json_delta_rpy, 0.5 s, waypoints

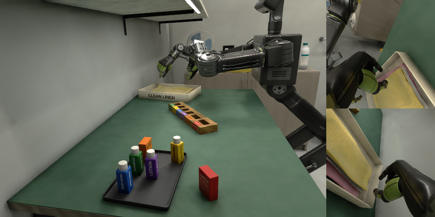R 663 -161 117, 45 -1 -89, 28 95 14, 15, tips 15 26 124, 15 69 126, 6 43 74, -10 41 63, -21 39 59. L 467 -85 117, 45 2 -89, 21 97 13, 15, tips 15 -26 124, 15 -68 125, 7 -44 71, -10 -40 66, -22 -39 59. Base. Camera 339 1307 382, 21 -93 -32, -98 -20 -5

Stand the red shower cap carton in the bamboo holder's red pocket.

{"right": {"position": {"x": -30.7, "y": -16.8, "z": 16.4}, "rotation": {"roll": 0.0, "pitch": 3.6, "yaw": -10.0}, "grip": 0.14, "thumb": {"thumb_x": 0.2, "thumb_y": 0.5, "thumb_z": 0.3}, "index": {"index_x": -0.2, "index_y": -1.5, "index_z": 0.0}, "middle": {"middle_x": -0.2, "middle_y": 0.1, "middle_z": 0.1}, "ring": {"ring_x": 0.0, "ring_y": -1.0, "ring_z": 2.1}, "little": {"little_x": 0.3, "little_y": 0.0, "little_z": 0.1}}, "left": {"position": {"x": -22.3, "y": 90.2, "z": 13.1}, "rotation": {"roll": -0.6, "pitch": 3.6, "yaw": 20.7}, "thumb": {"thumb_x": 0.1, "thumb_y": -0.3, "thumb_z": -0.1}, "index": {"index_x": -0.1, "index_y": 0.7, "index_z": 0.3}, "middle": {"middle_x": -0.7, "middle_y": 0.2, "middle_z": 3.6}, "ring": {"ring_x": -0.1, "ring_y": -0.2, "ring_z": -0.5}, "little": {"little_x": 0.6, "little_y": -0.1, "little_z": -0.7}}, "base": {"forward": -0.1, "left": 0.0, "turn_left": 0.0}}
